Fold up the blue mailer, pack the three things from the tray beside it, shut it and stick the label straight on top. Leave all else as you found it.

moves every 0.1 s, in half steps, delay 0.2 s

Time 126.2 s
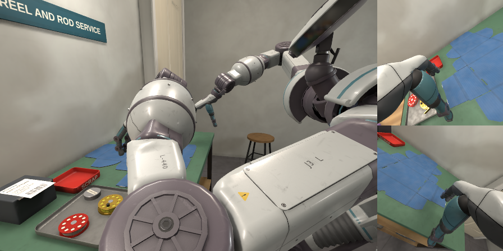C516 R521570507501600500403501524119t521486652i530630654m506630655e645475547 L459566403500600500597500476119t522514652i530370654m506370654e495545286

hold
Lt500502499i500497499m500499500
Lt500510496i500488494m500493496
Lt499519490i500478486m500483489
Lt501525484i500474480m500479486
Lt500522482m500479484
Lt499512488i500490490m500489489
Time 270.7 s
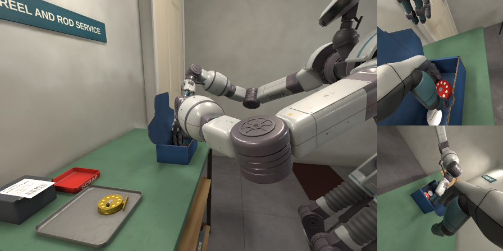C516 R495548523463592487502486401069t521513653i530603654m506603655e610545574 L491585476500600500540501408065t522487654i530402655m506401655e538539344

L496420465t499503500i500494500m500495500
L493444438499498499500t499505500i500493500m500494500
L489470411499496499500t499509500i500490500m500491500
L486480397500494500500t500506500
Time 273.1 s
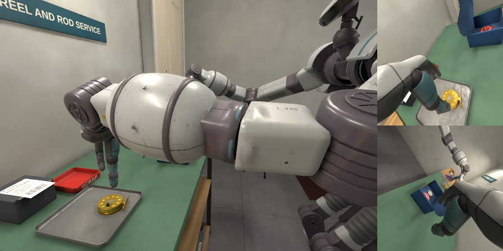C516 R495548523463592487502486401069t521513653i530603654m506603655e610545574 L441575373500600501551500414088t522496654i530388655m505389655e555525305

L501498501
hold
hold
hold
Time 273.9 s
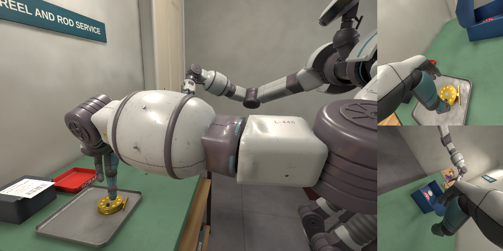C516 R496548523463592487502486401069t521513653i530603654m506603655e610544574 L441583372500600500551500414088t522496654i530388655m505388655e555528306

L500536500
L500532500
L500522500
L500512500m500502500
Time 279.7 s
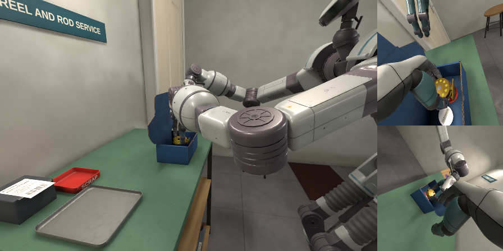C516 R495548523463592487502486401069t521513653i530603654m506603655e610545574 L490583474500600500524500403063t522485653i530402654m506402654e537537344

hold
hold
hold
L500502500t501494500i499504500m500502500
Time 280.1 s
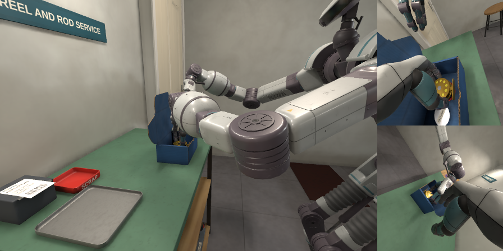C516 R495548523463592487502486401069t521513653i530603654m506603655e610545574 L490586474500600500524500403063t522485653i530402654m506402654e538538344

Lt499500500i500501500m500501500
Lt500501500i500499500m500499500
L500494500
L501464499t500501500i500499500m500498500
L500432497i500498500m500498500
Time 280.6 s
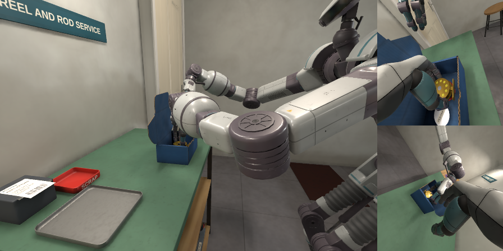C516 R495548523463592487502486401069t521513653i530603654m506603655e610545574 L490586474500600500524500403065t522487653i530401654m506401655e538538344

L500414492501502501500t500503500i500495500m500495500
L500416477503506503500i500495500m500495500e493458479
L497432448506512509500
L493452418507520513500
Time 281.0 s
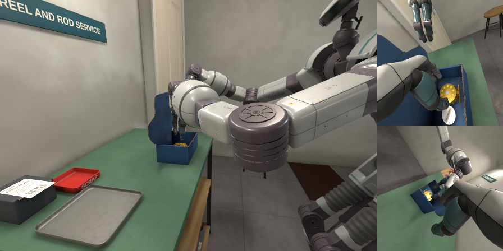C516 R496548523463592486502486401069t521513653i530603654m506603655e610545574 L490569472498600501522502402071t522488653i530397654m506397655e536531342

L493464401510524516500
L492464397512526516500
L490468398511526514500e544490413
L486468402508526514500t500498500i499502500m500502500
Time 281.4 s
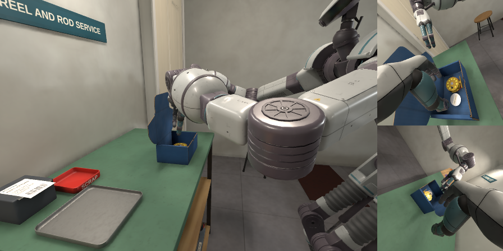C516 R495548523463592486502486401069t521513653i530603654m506603655e610545574 L488560453487599510505510401073t522489653i530395654m506395655e544529323

L476474412507528516500t500495500i499503500m500501500
L465480420505530514500t500498500i500501500m500501500
L453484428504530513500
R497502500500498500500 L446488435503532514500
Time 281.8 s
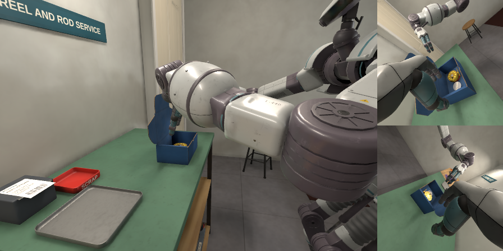C516 R496548523463592487502486401069t521513653i530603654m506603655e610545574 L483553434479596519482516403069t522486653i530397654m506396655e551528311

R487502493500490500500 L444490442503534514500e493496510
R476500487500480500500 L446492450501534513500e486490517
R471500484500476500500 L451494469501534510500
R471504484500476500500 L459498495501534507500
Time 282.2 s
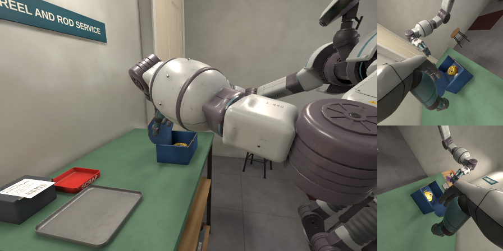C516 R493548522464592483510486401069t521513653i530603654m506603655e606544571 L472550421474593528457515411070t522487653i530397654m506396655e551527312

R472502485500476503500 L466500519499534504500
R473502487500474503500 L470502535499536501500
R475502485500474500500 L474504542499536501500
R473502484500478500500 L477504539499534501500
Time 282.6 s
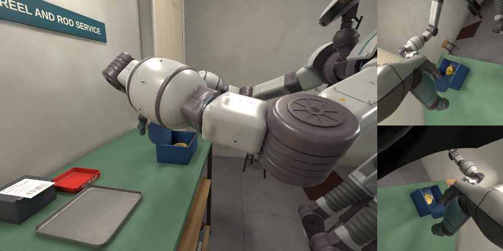C516 R487549518467591476529486405069t521513653i530603654m506603655e595541564 L464549423480591536434515426070t522487653i530397654m506396655e542527325

R483502488501488501500 L484504524499520501500
L494500508499506501500
R503496500
R503496500500500500500 L503498500
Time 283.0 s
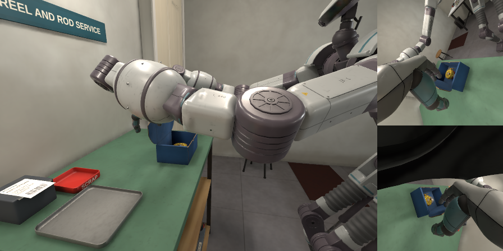C516 R483549516469591473539486409069t521513653i530603654m506603655e589538559 L461550429485591539423514437070t522487653i530397654m506396655e537525337

hold
hold
hold
hold
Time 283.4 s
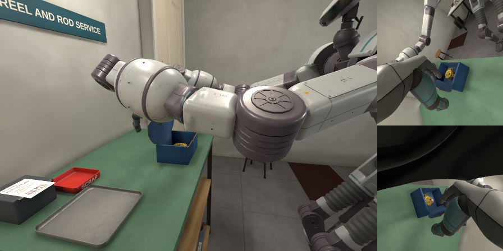C516 R484549516469591473539486409069t521513653i530603654m506603655e589538559 L461550429485591538423514437070t522487653i530397654m506396655e537525337

L501500501
hold
L499502501
hold
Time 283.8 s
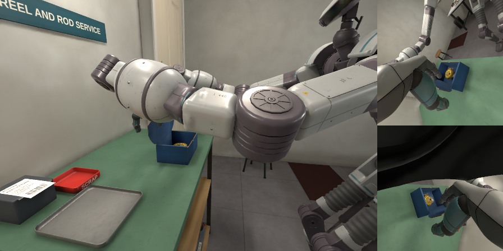C516 R484549516469591473539486409069t521513653i530603654m506603655e589538559 L461550429485591538423514437070t522487653i530397654m506396655e537525337

hold
R492498474 L507500527
R485498447 L513500554e491498522
R483500436 L514500564e490496527
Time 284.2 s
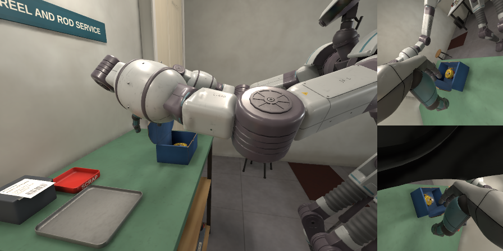C516 R483549514469591473538486409069t521513653i530603654m506603655e588538558 L462550431485591538423514437070t522487653i530397654m506396655e536526338

R484500440 L515500561i500501500
R488500447500504500500 L515500553500496500500m500501500
R491500459500510500500t500502500i500499500m500498500 L513498540500488500500t500499500i500502500m500502500
R498500474499520501500e517512512 L510498521503478500500t500498500m500501500
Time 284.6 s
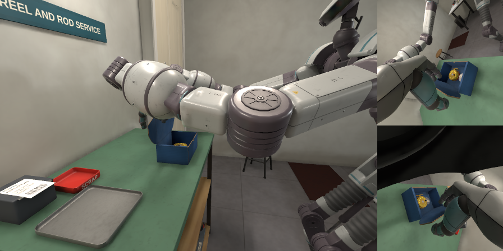C516 R480549501469591473537486408069t521513653i530603654m506603655e584539553 L465550444485591538424514436070t522487653i530397654m506396655e534526344

R504500490499528501500t500503500i500498500e532518527 L507500504503470500500t500493500i500505500m500502500
R510500502496534501500t500501500i500499500 L510500493506468497500t499498500i500503500m500503500
R514500503492534500500t501506500i500496500m500498500 L513500490509468494500t499496500i500505500m500505500
R514502503489534500500t502516499i500490500m500494499 L511502492509466494500t500497500i500504500m500505500e529514444
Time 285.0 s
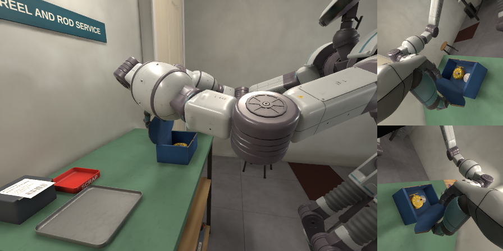C516 R480549498465591479519485403066t521515653i530601654m506601655e589543557 L466550447478591535438515423063t521483653i530401654m506398655e538529337

R514504500487534501500t503527496i500483498m500490498 L511504495510466496500t501501500i500505500m500505500e529512444
R514504497487534501500t503528494i500483497m500489497 L513506496511466495500i500504500m500506500e531514448
R513506493487532501500t503527494i500484497m500488498 L514506497511466495500i500504500m499506500e531514451
R510502493489532503500i500488498m500488499 L513506499511466497500i500504500m499506500
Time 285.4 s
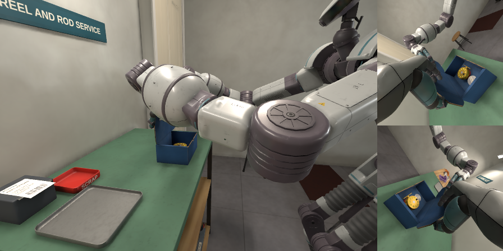C516 R483549498460590482494477403035t521534651i530586653m506594653e599550562 L469551446473590535460522411059t519483653i530406655m506402655e543532326

R510506490491534503500t502510498i500493499m500490500 L513508502511466497500i500505500m499506499
R509504489491534503500t501503500i500497500m500492500 L511508506509464497500i500504500m500506499
R507504485494534503500t501499501i500501501 L513506507507464499500i500505500m500506500
R506502483497534503500t501497502i500502502m500497501 L514504512506466500500i500504500m500505500
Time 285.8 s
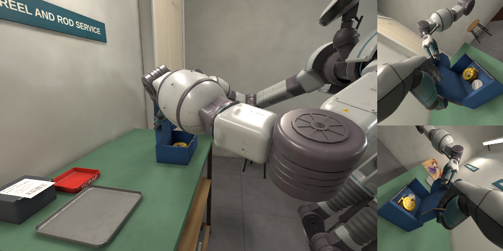C516 R485550496455588486470471409010t521548649i530575651m506583653e608555566 L471551446466588532485529405054t519485653i530411654m506409654e549533317

R506500477499532501500i500501501 L514504514503466500500i500505500m500504500
R505500473499528501500 L515504521500472500500i500505500m500505500e499490496
R501502469499520501500t502504500i500498500m499498500 L515502527500480500500i500505500m499504500
R494504465500504500500t502504499 L511502534500496500500i500504500m499504500
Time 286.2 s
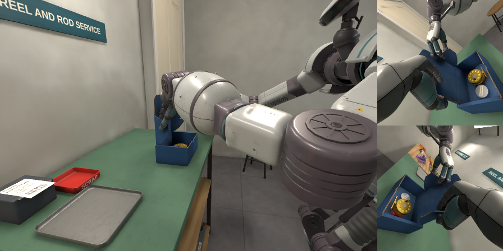C516 R486550492452588496450469419014t520543651i530576653m506579653e611558566 L474552449459588525507531405049t519485653i530417655m506415654e550531314

R488504462503490500500i500498500 L508502540500510500500t502492500m499500500
R491502473t502503500 L504502527t503480498i500508498m500503499
R495502489500496500500t501493502i500505502m500502501 Lt504469495i500514495m501506498
Rt501491503 Lt504469493i499516494m501508497
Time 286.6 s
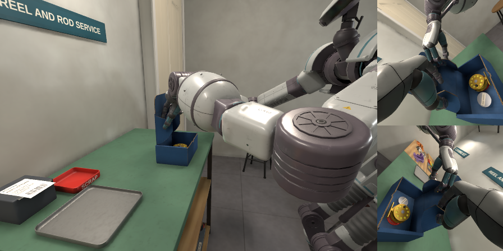C516 R484551486452587496451469419011t521544651i530574653m506577653e607559563 L476552456459588525506530405040t520481653i530422654m505419654e548532318

Rt500490502m500502501 L501498501t503474493i499513495m500509497
Li500510497m500509498
Lt500490498i500509498
L500500500t500493499m500505501
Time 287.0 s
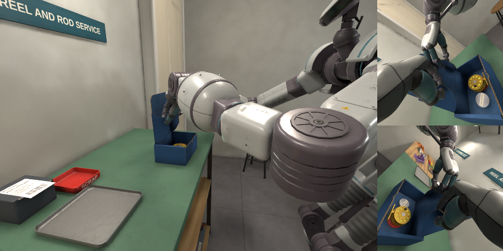C516 R484551485452587496451469418026t521533654i530579655m506579654e607559563 L476552456459588526506531405003t523455649i529435650m506429651e548532318

R500500500t501502500 Lt500495500i500507500
R501500504500504500500t501499500i500503500m500503500 L496500496500502500500t500497500i500504500m500501501
R500500520500512500500i500504500m500504501 L479500484500508500500t500499499i500501499m500499499
R501500533500512500500t501500500i500502500 L468500473500514500500t500496499i500502498m500501499
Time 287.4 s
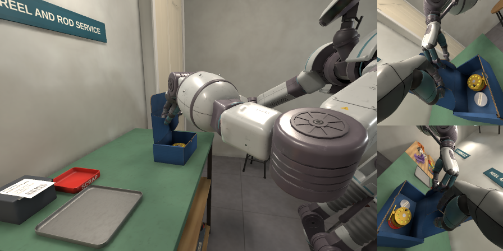C516 R484551486452588496450469419027t521532654i530580655m505580654e607559563 L476552455459588526506531405001t523457651i530436652m506434652e548532318

R502500537500494500500t501497499i500504500m500505500 L469500468500524500500t500497499i500501499m500500499
R501500533500474500500t501499499i500502500m500502500 L476498473500532500500
R497498528501466499500t500496499i500505500m500504500 L481498480497534500500t501498499i500500499m500501499
R495498524503464497500t499500500i500502500m500501500 L483500486497534500500t501499499i500499499m500500498
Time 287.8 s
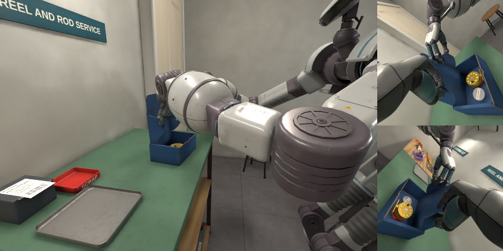C516 R485551493452587494454469417035t522530653i530584655m505585654e610557566 L471552450464587532489531405002t522457650i530437651m506432652e548532318

R494498520503464497500t499497500i500504500m500504500 L485500487497536500500t501503499i500494500m500496499
R495486515504468499500t500496500i500505500m500505500 L487486487497532500500t500510501i500485502m500489500e478490532
R501446510503482497500 L493446490497518500500t499519502i500479503m500480502e480468517
R507414504500500497500t500501500i500499500m501500500 L499418484t499518503i500480503m500482503e487458501
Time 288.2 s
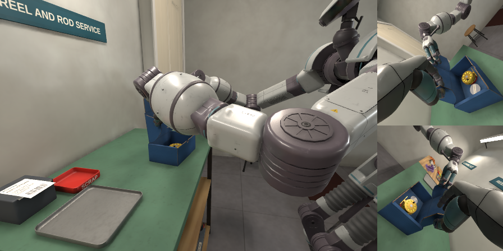C516 R484550497455588484477472407041t521527653i530588655m505589655e606553566 L468551447473588539465529411010t523460650i530431651m506427650e544533324

R513418499496514499500t500502500i500498500m500498500 L496426462t499512502i500487502m500488503
R513442496494524497500 L487454438t500501501i500497501m500499502
R510462493493532496500 L476480426500498497500t500501501i500497501m500499501
R506472492492536497500 L471494430504496493500t500504500i500495500m500496500
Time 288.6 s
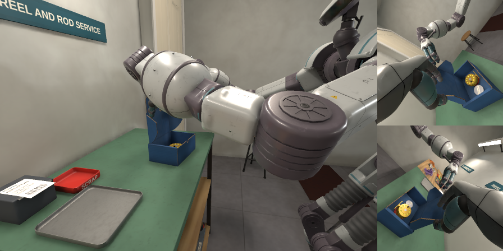C516 R486534497456589486469470410041t522527653i530588655m506589655e604546568 L467536439474588539463528411046t522477653i530411654m506410654e544526322

R507476490490536498500 L479504459509494483500t500509500i500491500m500491500e509504486
R511474492490536498500 L490510487512490475500t500511500i500489500m500489500
R511474495492536497500 L494510503515488472500t500509500i500490500m500490500
R510474493492538497500 L497512506516488473500
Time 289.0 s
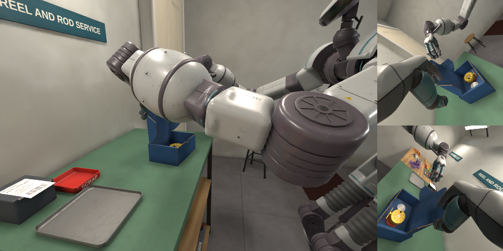C516 R488528495455589492445466424041t522527653i530588655m505588655e606546570 L462536429482588544472538412060t522483653i530403654m506403654e546527319

R509474489490538496500 L494512503516486473500t500501500
R507474487490536496500 L494514503516486471500
R506474489492536497500 L496512504516488471500
R500478486492536500500 L494514506517488472500
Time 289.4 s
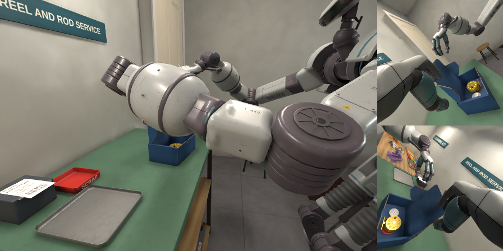C516 R490522494457590498425463445041t522527653i530588655m505588655e605545569 L462538431496585553490552415070t521488653i530397654m506397654e547532320

R485482479492536500500 L497512506517486472500e510520496
R472486471490536501500 L496514504516486471500
R465490467490538501500 L496512501516488473500
R461496465490538501500 L497516503513490476500
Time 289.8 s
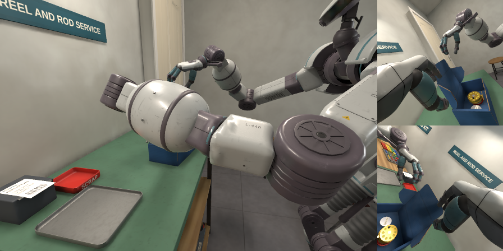C516 R487518490457590503413460470041t522527653i530588655m505588655e597546563 L462540432508577563511562423070t521487653i530397654m506397654e549537319

R460492467491536503500 L497506503509492486500
R460492467491536503500e444492442
R462492467491536503500
R461492465491536503500
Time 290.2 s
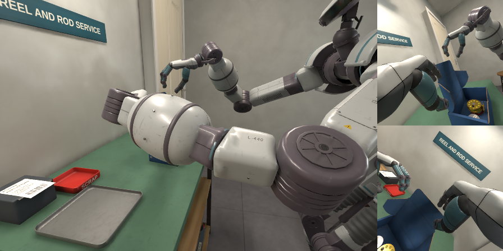C516 R479516483458591507409458499041t522527653i530588655m505588655e585546550 L462542433513571569522566428070t521487653i530397654m506397654e550541319

R458492465491538503500
R464496468493532501500
R482498481497518500500
R496500496
